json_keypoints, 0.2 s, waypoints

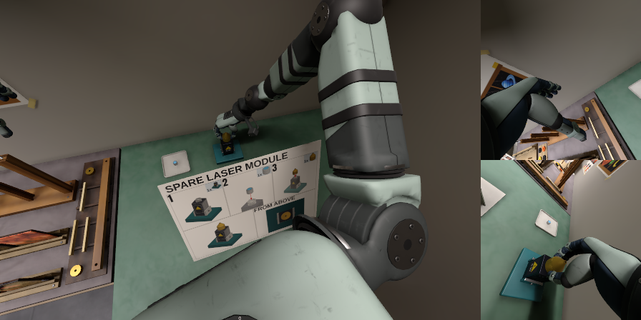R 508 -192 112, -1 1 -100, 57 82 0, 22, tips 12 22 104, 20 57 105, 5 56 105, -8 36 47. L 524 211 426, 0 0 -100, -100 0 0, 81, tips 13 10 103, 18 -89 104, 3 -89 105, -11 -90 102. Base. Head -29 60. Camera 113 -34 684, 43 -24 -87, -48 -88 0
{"right": {"points": [509.7, -193.8, 232.0, 496.2, -209.9, 112.0, 520.2, -175.0, 112.1], "thumb": [11.9, 21.6, 104.2], "index": [20.1, 57.0, 105.1], "middle": [5.0, 56.1, 104.6], "ring": [-8.2, 35.8, 47.0]}, "left": {"points": [524.3, 210.8, 545.8, 473.8, 211.0, 425.9, 574.4, 211.0, 425.8], "thumb": [12.6, 10.3, 103.3], "index": [17.7, -89.0, 104.3], "middle": [3.4, -89.5, 105.3], "ring": [-10.5, -90.1, 102.1]}, "base": [0.0, 0.0, 0.000], "head": [-0.498, 1.051]}

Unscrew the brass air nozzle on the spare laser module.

{"right": {"points": [509.7, -192.2, 233.1, 506.4, -204.3, 113.0, 509.0, -177.3, 113.2], "thumb": [14.2, 40.4, 98.3], "index": [18.8, 46.9, 102.2], "middle": [5.0, 48.1, 101.7], "ring": [-8.1, 35.4, 46.9]}, "left": {"points": [524.5, 212.3, 545.5, 473.9, 212.2, 425.7, 574.5, 212.2, 425.4]}, "base": [-0.1, 0.0, 0.000]}
